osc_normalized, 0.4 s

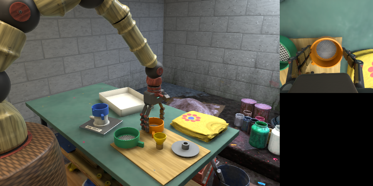R 601 -245 38, 0 0 -100, 95 -31 0, 98. Camera -223 -665 539, 81 48 -34, 51 -86 -1

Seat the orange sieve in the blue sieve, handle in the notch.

[-0.005, 0.026, 0.169, -0.007, -0.004, -0.042, -0.40]
